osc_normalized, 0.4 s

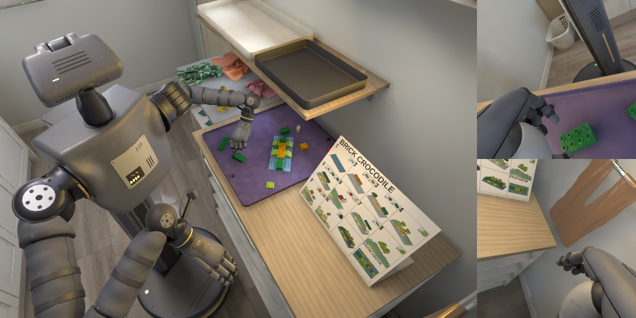R 419 -75 228, 0 0 -100, 99 15 0, 96, tips 15 -12 123, 21 106 124, 4 106 125, -13 107 122, -28 104 102. L 154 451 79, 0 0 -100, 3 100 0, 27, tips 15 -17 124, 15 -76 125, 6 -44 74, -10 -41 66, -21 -39 59. Base. Camera 676 -266 976, -40 54 -74, 85 53 -7

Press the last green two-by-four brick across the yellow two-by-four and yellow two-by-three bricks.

[0.000, 0.000, 0.000, 0.000, 0.000, 0.000, -1.00, 0.000, 0.000, 0.000, 0.000, 0.000, 0.000, 0.000, 0.000, 0.000, 0.000, 0.000, 0.000, 0.000, 0.000, 0.000, -0.021, -0.017, -0.037, 0.003, -0.003, -0.110, 0.43, 0.000, 0.000, 0.000, 0.000, 0.000, 0.000, 0.000, 0.000, 0.000, 0.000, 0.000, 0.000, 0.000, 0.000, 0.000, 0.000, 0.000, 0.000]
